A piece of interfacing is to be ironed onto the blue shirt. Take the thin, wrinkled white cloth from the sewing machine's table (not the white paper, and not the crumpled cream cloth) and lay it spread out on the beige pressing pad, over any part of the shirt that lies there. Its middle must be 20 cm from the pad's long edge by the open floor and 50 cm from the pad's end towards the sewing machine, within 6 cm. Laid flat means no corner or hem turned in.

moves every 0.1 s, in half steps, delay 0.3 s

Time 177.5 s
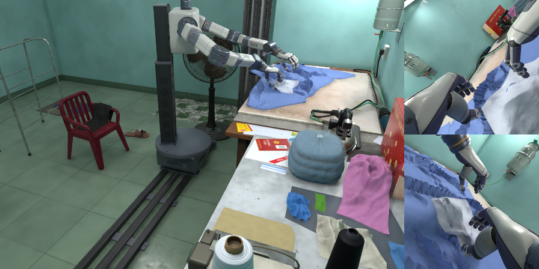C529 R621665732532594508592467521048t515515625i521578626m504578625r488578622l472580610e525606668 L652653755545586477450546573039t515480624i521426626m504426625r487425621l472423609e561616842

R521506501 L501534487e495496466
R515502500 L500524492
R508502500 L501512496
hold
L500500500
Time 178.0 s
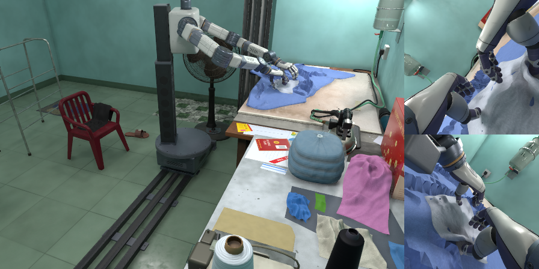C529 R629669732532594508592467521048t515515625i521578626m504578625r488578622l472580610e530608672 L652666749546586477450546573039t515480624i521426626m504426625r487425621l472423609e560616831

hold
hold
R502502499 L500504500
R506506500 L500508500
R507508502 L500510500
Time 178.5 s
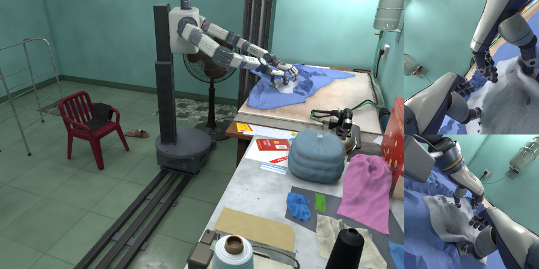C529 R630670732532594508592467521048t515515625i521578626m504578625r488578622l472580610e530608673 L652668748546586477450546573039t515480624i521426626m504426625r487425621l472423609e559616829

R504510501 L500508500
R502508499 L500508500
R500508500 L500506500
Rt501500499 L502508499
L502508499
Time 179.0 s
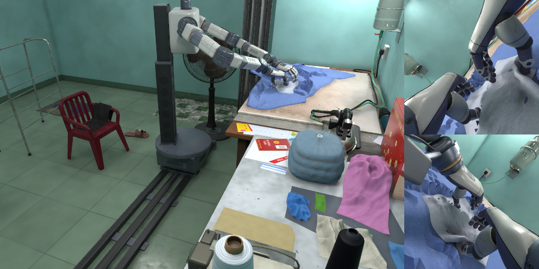C529 R631671732532594508592467521048t514515625i521578626m504578625r488578622l472580610e531609674 L652669748545586477450546573039t515480624i521426626m504426625r487425621l472423609e559616828

R502508499t501500500 L502508499
hold
R500508500 Lt500501500
hold
Rt502500500
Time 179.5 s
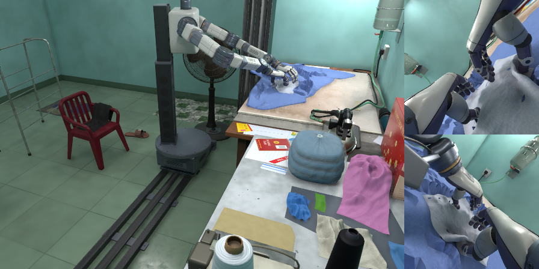C529 R631671732532594507592467521048t514515624i521578626m504578625r488578622l472580610e531609674 L652670748546586477450546573039t515480624i521426626m504426625r487425621l472423609e558617827

R502508499
L502506499
R502508499t502499501 Lt500502500
hold
L500508500t500502501
hold
R502510499 Lt501503501
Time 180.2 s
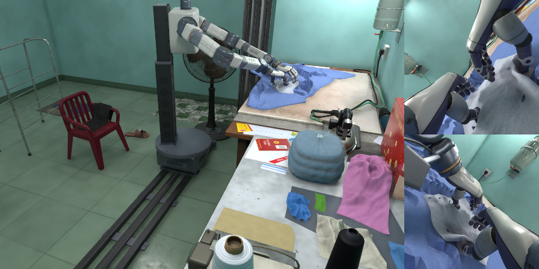C529 R631671732532594507592467521047t515516624i521578626m504578625r488578622l472580610e531609674 L652671748546586477450546573039t515480624i521426626m504426625r487425621l472423609e558617826

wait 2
R498510501t502498500
R491510498 Lt501504500
R484510496
R476508494
R469508492t502494501 Lt501504501
R464508491t501493501
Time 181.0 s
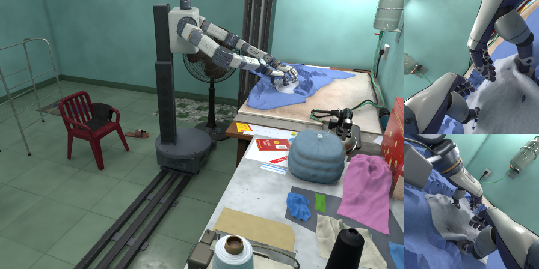C529 R630671732532594507592467521045t515518624i521578626m504578625r488578622l472580610e531609673 L652671748546586477450546573039t515480624i521426626m504426625r487425621l472423609e558617826

R464508491t500492501
R464510491t499490500
R466510490500500500500t499489500
R469510492t499488500 Lt502504500
R475510492t498488501
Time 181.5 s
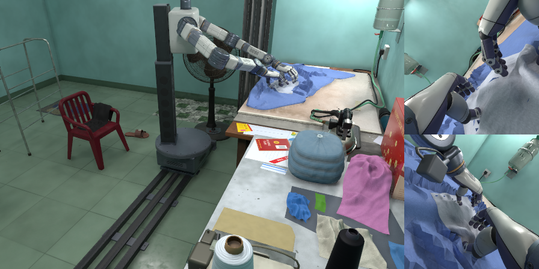C529 R622671731533594508592466521043t517520624i521578626m504578625r488578622l472580610e525610669 L652671748546586477450546573039t515480624i521426626m504426625r487425621l472423609e558617826

Rt498487501
hold
Rt498487500
Rt498486500
Lt501505501
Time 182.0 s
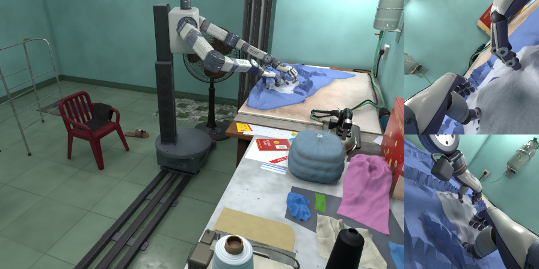C529 R616671730533594508592466521045t516518624i521578626m504578625r488578622l472580610e519613667 L652671748546586477450546573039t515480624i521426626m504426625r487425621l472423609e558617826

Rt498486500
R497510497t498485500e488518501 L500506500
R497502497 L500494500
R497492497 L499480502
R499476496t498488500 L497460505e518484545
R496458499t499493500 L493440512t499499500
R492440500t500502500 L487424528t499497500
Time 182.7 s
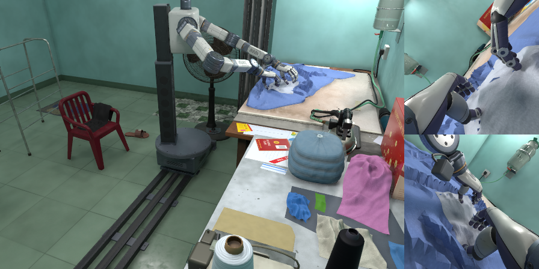C529 R616671729533594508592466521051t515512624i521578626m504578625r488578622l472580610e518615667 L652670748545586477450546573041t516483625i521426626m504426625r487425621l472423609e558617827

R487430499t501510500 L479416547t499496499
R481428497t501511500 L473424565
R474430496t501508500 L470436574
R468432496 L467446579
R462434496 L465450581
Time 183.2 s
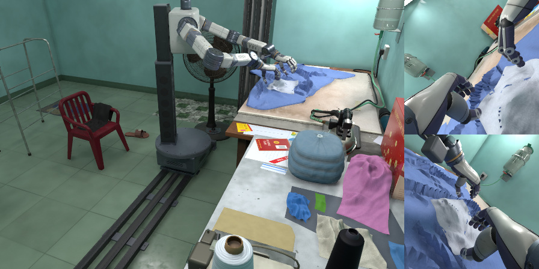C529 R614658729533594508592466521053t514510624i521578626m504578625r488578622l472580610e517609664 L649653755546586477450546573040t515481624i521426626m504426625r487425621l472423609e562615843

R457438495 L463452582e484482597
R457442495 L465454579e482476591
R464454497 L472460567
R475466498 L480472549
R487482497 L490486525
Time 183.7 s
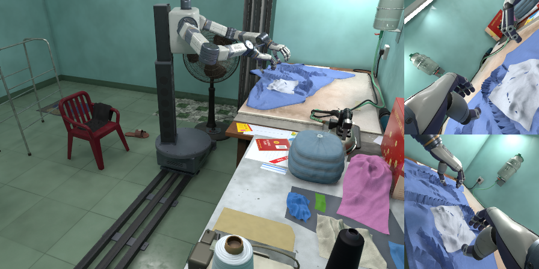C529 R605641728533594508592466521048t515515624i521578626m504578625r488578622l472580610e511600658 L640639775546586477450547573039t515480624i521426626m504426625r487425621l472423609e559614869

hold
hold
hold
L500500500
hold
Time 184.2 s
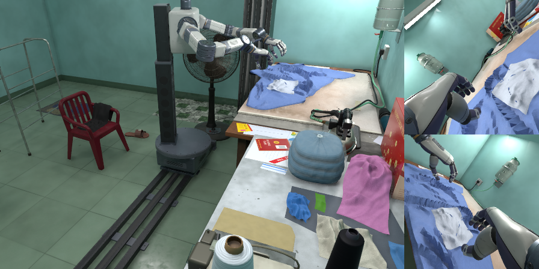C529 R600635727533594508592466521048t515515624i521578626m504578625r488578622l472580610e507596656 L637634784546586477450547573039t515480624i521426626m504426625r487425621l472423609e556611881

hold
hold
hold
hold
hold
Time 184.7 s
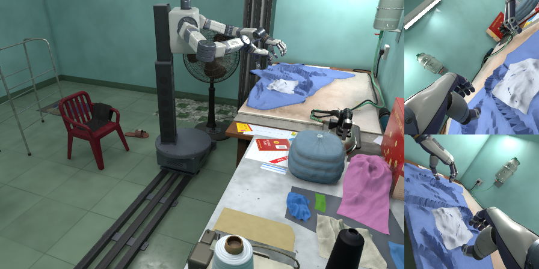C529 R600635727533594508592466521048t515515624i521578626m504578625r488578622l472580610e507596656 L637634784546586477450546573039t515480624i521426626m504426625r487425621l472423609e557611881

hold
hold
hold
hold
hold
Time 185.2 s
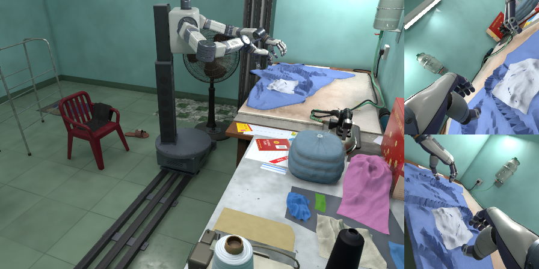C529 R601635727533594508592466521048t515515624i521578626m504578625r488578622l472580610e507596656 L637634784546586477450546573039t515480624i521426626m504426625r487425621l472423609e557611881

done
